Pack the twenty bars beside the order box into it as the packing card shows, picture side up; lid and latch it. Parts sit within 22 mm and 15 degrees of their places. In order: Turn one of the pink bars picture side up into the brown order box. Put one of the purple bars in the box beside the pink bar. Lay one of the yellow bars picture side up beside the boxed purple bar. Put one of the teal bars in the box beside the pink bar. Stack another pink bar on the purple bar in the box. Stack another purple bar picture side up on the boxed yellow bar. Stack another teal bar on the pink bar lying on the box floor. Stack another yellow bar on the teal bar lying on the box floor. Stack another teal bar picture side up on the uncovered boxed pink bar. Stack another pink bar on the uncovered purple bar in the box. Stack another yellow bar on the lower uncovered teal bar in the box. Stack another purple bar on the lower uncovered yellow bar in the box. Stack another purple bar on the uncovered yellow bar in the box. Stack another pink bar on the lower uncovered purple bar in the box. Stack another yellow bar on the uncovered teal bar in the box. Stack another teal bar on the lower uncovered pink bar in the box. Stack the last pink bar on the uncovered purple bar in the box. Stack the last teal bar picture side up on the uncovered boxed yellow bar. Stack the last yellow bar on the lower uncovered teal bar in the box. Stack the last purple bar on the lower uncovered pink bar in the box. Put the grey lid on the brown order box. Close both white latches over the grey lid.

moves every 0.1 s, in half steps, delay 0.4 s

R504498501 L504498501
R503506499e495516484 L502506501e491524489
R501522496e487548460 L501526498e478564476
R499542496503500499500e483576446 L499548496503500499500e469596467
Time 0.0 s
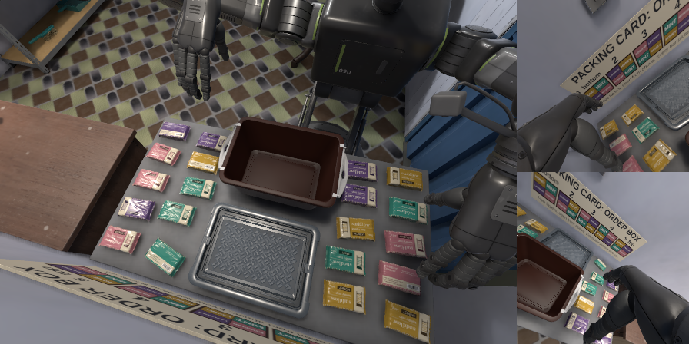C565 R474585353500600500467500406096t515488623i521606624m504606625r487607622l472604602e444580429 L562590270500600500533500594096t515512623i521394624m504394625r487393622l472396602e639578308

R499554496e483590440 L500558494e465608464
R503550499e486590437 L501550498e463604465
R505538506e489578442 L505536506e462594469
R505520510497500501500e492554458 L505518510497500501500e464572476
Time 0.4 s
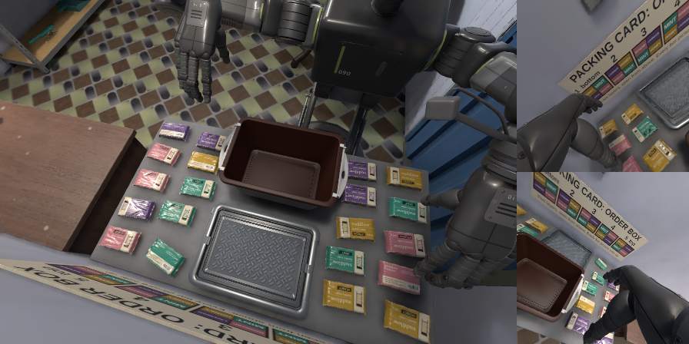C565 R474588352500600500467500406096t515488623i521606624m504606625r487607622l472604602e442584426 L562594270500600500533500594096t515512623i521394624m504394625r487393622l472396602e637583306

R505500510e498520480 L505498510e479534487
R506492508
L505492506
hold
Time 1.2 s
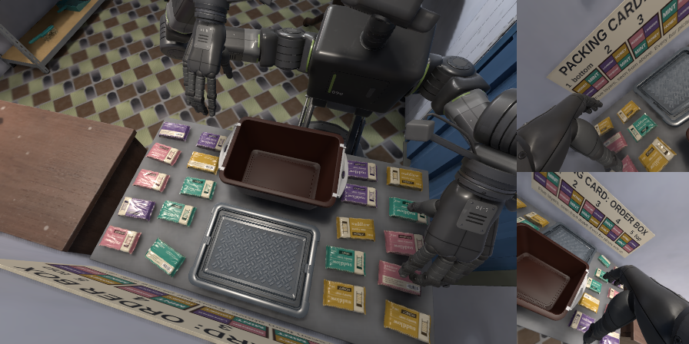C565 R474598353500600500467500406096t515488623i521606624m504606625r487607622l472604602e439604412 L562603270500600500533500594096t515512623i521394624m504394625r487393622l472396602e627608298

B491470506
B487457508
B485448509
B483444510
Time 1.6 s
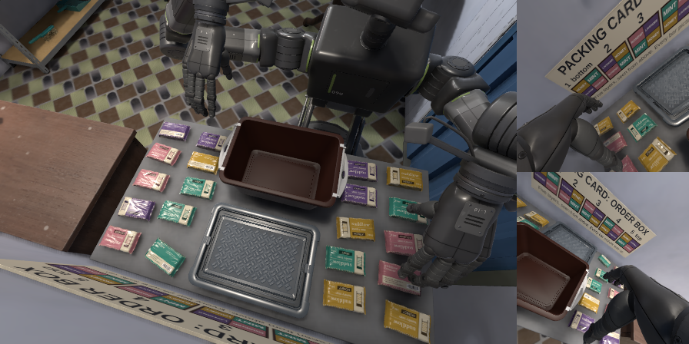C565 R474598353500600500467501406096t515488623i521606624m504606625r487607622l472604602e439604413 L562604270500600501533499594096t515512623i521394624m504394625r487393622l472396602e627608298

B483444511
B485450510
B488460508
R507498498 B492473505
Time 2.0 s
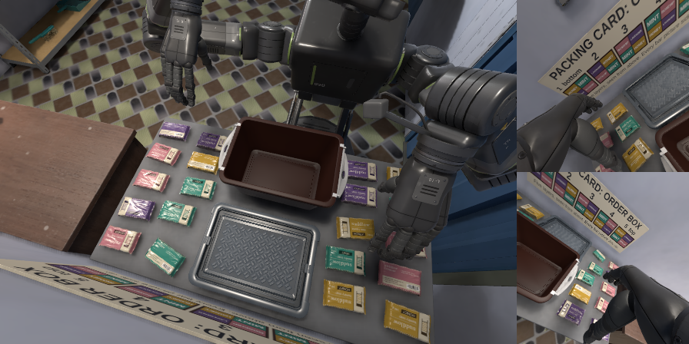C565 R459598362500600500469500405096t515488623i521606624m504606625r487607622l472604602e425604420 L549603282500600500531500595096t515512623i521394624m504394625r487393622l472396602e616608309

B496487503
hold
hold
hold
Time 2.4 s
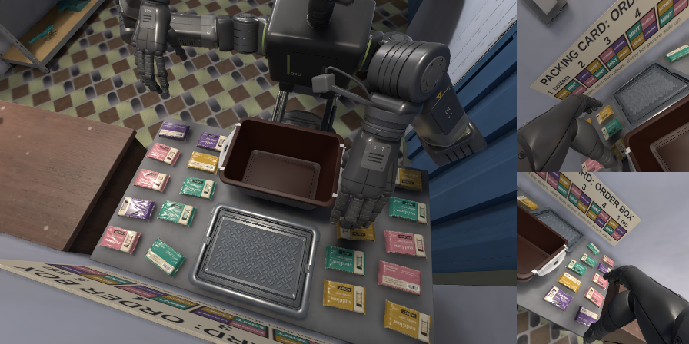C565 R443599371500600500472500404096t515488623i521606624m504606625r487607622l472604602e407604428 L535604294500600500528500596096t515512623i521394624m504394625r487393622l472396602e601608323

hold
hold
hold
hold
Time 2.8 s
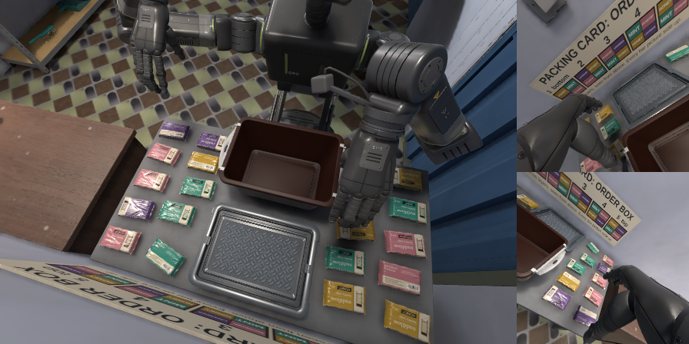C565 R443598371499600500472500404096t515488623i521606624m504606625r487607622l472604602e404604428 L536604293500600501528499596096t515512623i521394624m504394625r487393622l472396602e599609326

hold
hold
Li499500500m500513500r500505501
Li497500500m500539491r500528499l501515506
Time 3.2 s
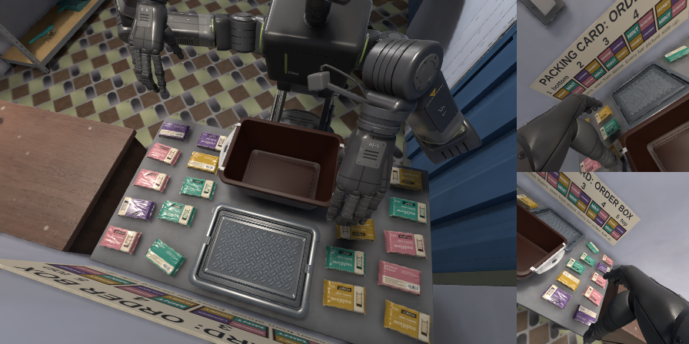C565 R442599372500600500472500404096t515488623i521606624m504606625r487607622l472604602e404604430 L534604294500600500528500596096t515512623i521394624m504394625r487393622l472396602e599608326

Li495500500m501556468r501560478l505546502
Li495500500m502545454r502557452l507562477
Lm502521461r504532448l506545454
Lr502506468l503516461
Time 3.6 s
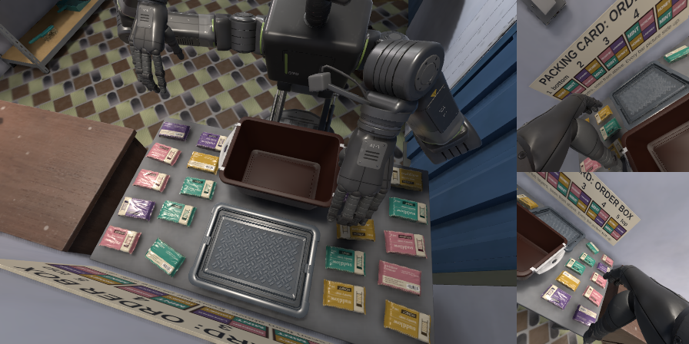C565 R442599372500600500472500404096t515488623i521606624m504606625r487607622l472604602e404604429 L535604294500600500528500596096t515512623i520394624m504403625r488397622l472396603e599608326

Lr500500489l500501479
Ll501499494
Ll501499497
Ri499500500m500495500r500499500 Ll501500498
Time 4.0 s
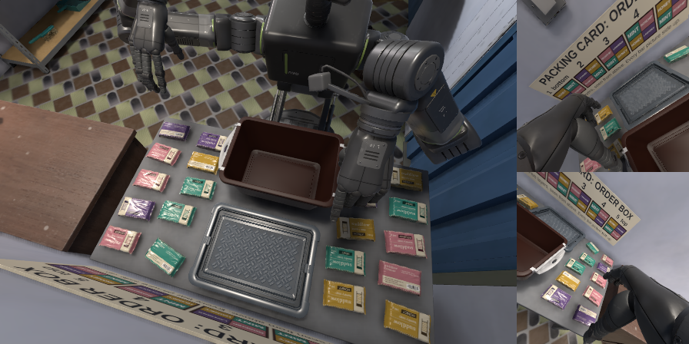C565 R442599372500600500472500404096t515488623i521606624m504606625r487607622l472604602e404604429 L535604294500600500528500596072t515512623i515395624m506456577r490460572l479462572e599608326

Ri497500500m500471496r500482501l500495503 Ll500500499
Ri495500500m501447477r501452490l503467506
Rm502449460r502438461l507440489
Ri497500500m502471456r502458450l507444459
Rm501490473r501484463l502473455
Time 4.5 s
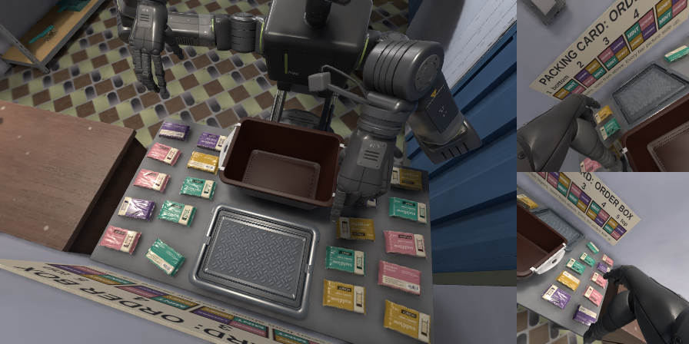C565 R442599372500600500472500404096t515488623i521606624m504605625r487606622l472604602e404604429 L535604294500600500528500596072t515512623i515395624m506457575r490460566l479461560e599608326

Rr501498482l501495473
Rm500499497
Rr500501496l500500496
Rr500500498l500501497
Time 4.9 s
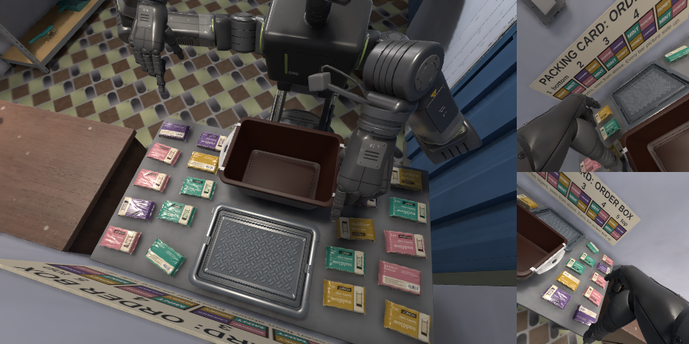C565 R442599372500600500472500404072t515488623i516604624m506546586r489541586l478543590e404604429 L535604294500600500528500596072t515512623i515395624m506457575r490460566l479461560e599608326

R508496501499500497500t500503501i500493502r500500498 L504500499t500497501i500508502
R534494492495496482500t500508501i500487501r500500499e501496504 L518510491t500492502i500514502e520502502
R564492483492492466500t500511501i500485501e503496505 L532524479t500489501i500515501e544504506
R589486478493490449500t500512501 L554542463t500488500i500505500e576504512
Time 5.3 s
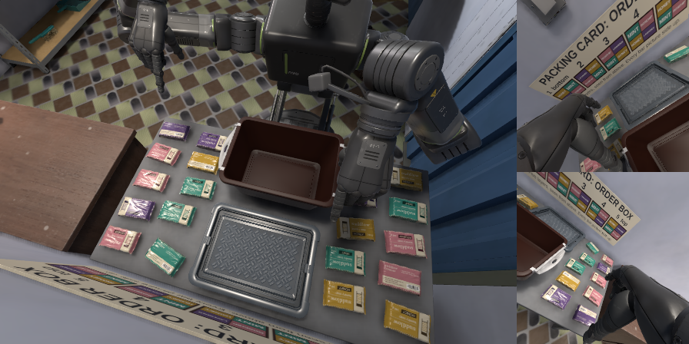C565 R442599372500600500472500404072t515488623i515605624m506543575r490540568l479538562e404604429 L535604294500600500528500596072t515512623i515395624m506457575r490460566l479461560e599608326

R601480480494490439500t500507500 L568554452t500490500i500503500e589506518
R609466486498490428500t500510501i500489500m500500499r500500499l501500499 L574560444t500492501i501511500m500500499r500500499l500500499e584520520
R615450495503490419500t500501500i500499500m500500499r500501500 L574562444t500498500i500501500r500499500l501500500e568534517
R615434503510492411500t500503500i500498500r500501500 L574564446t500490500i500507500r500500499l500500499e559542519
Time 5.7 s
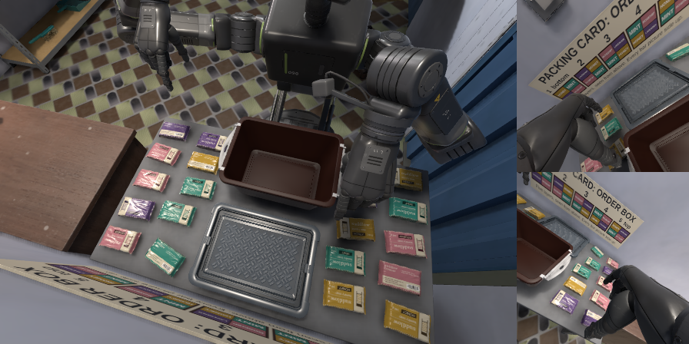C565 R449598370512599497474500403057t515496624i515592625m506543575r490540566l478539560e404603430 L537606292500600500528500596057t515505625i515408626m506457575r490460566l479461560e603609326

R606422509517494407500t500500499i500505500m500500501r500500501e501518477 L574564446t500501499i500496499r500500501l500500501
R593404513525496401500 L574560444i500497500m500500501
R577396516534494400500 L574562444
R555386511540494400500 L574560444
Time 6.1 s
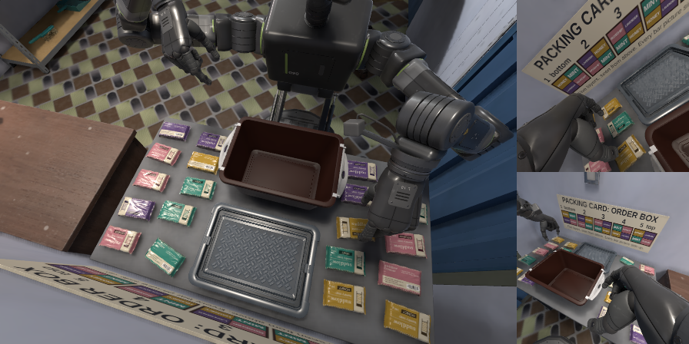C565 R472591367556583498484509402043t515506625i515583626m506543574r490540566l479539559e404605427 L551618281500600500528500596043t515494625i515416626m506456574r490460566l479461559e619612330

R537380508547494399500 L576560445l500500499
R513380500552494403500e500508494 L574558446r500500499
R494380492556492402500 L571556447
R473388481558490403500 L560546456
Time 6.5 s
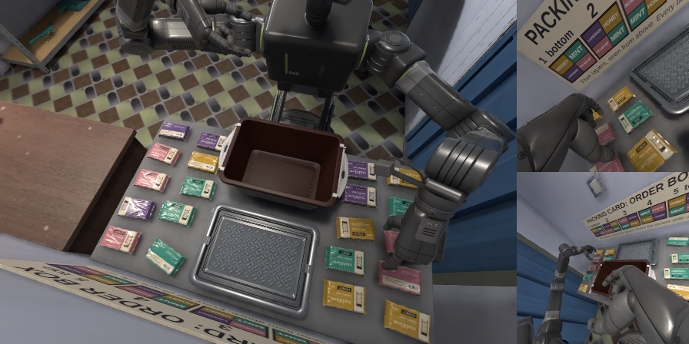C565 R493572369595530510500531405045t515506624i515588626m506543575r490540566l479539559e405608422 L566631269500600501528499596045t515494624i515412626m506457574r490460567l479461560e629620334

R457400470559488406500 L544530468
R441414460563488409500 L524514484
R430428450565486409500 L508504494
R421446444562486411500
